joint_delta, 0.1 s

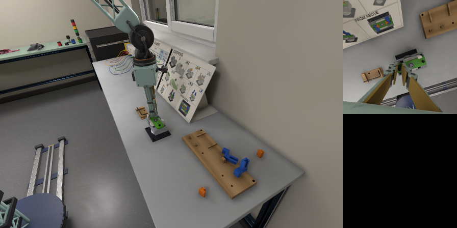R joints 8 54 90 1 36 18, 885 -124 97, 0 1 -100, -45 -89 0, 14. Torso joints 167. Base. Camera 695 -780 557, 32 75 -58, 89 -45 -8

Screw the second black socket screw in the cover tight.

R497500498498503300509 B500500500
